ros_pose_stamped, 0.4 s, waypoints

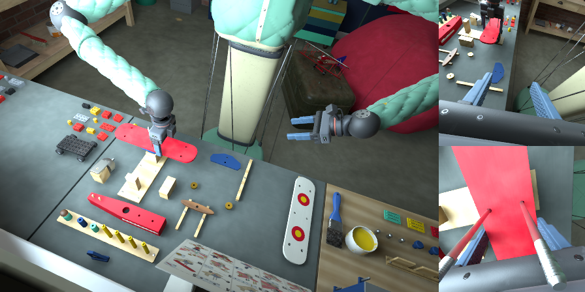R 575 -155 96, 0 0 -100, -100 0 0, 84. L 440 276 251, 0 -87 -50, -100 0 0, 68. Base. Camera 1080 187 854, -60 -15 -78, -35 93 9
right_pose: {position: {x: 0.5753, y: -0.1546, z: 0.0964}, orientation: {x: 0.708, y: -0.707, z: 0.002, w: 0.002}}
right_gripper: {position: 0.0843}
left_pose: {position: {x: 0.4405, y: 0.2765, z: 0.2511}, orientation: {x: 0.611, y: -0.614, z: 0.354, w: 0.353}}
left_gripper: {position: 0.0676}
base: {forward: 0.0000, left: 0.0000, turn_left: 0.000}

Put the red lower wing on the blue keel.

right_pose: {position: {x: 0.5755, y: -0.1546, z: 0.0916}, orientation: {x: 0.707, y: -0.707, z: 0.003, w: 0.002}}
right_gripper: {position: 0.1013}
left_pose: {position: {x: 0.4404, y: 0.2764, z: 0.2511}, orientation: {x: 0.611, y: -0.614, z: 0.354, w: 0.353}}
base: {forward: -0.0001, left: 0.0001, turn_left: 0.000}
